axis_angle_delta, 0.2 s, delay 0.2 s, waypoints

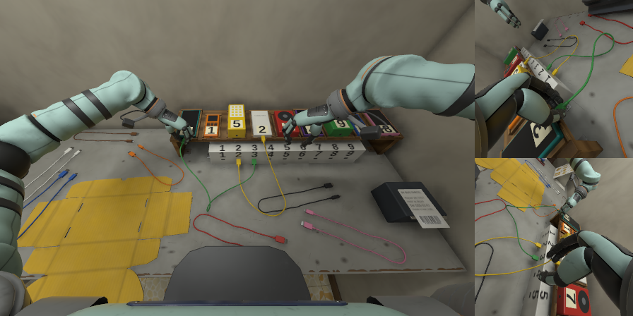R 409 -162 218, 1 0 -100, 34 94 0, 27, tips 12 19 105, 20 59 106, 5 59 105. L 497 187 127, 0 0 -100, 11 99 0, 8, tips 12 -28 103, 20 -48 105, 5 -49 106. Base. Head 0 48. Camera 121 0 536, 59 0 -81, 0 -100 0

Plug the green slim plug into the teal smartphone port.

right position: 0.1 0.1 0.0; rotation: 0.99 0.02 -0.13 0.2; thumb: 0.0 0.0 0.0; index: 0.0 0.0 0.0
left position: 0.2 0.1 0.0; rotation: 0.48 0.13 0.87 0.7; gripper: 0.0; thumb: 0.1 -1.6 -0.6; index: -0.1 0.8 -0.3; middle: -0.1 0.9 -0.4
base: 0.0 0.0 0.0
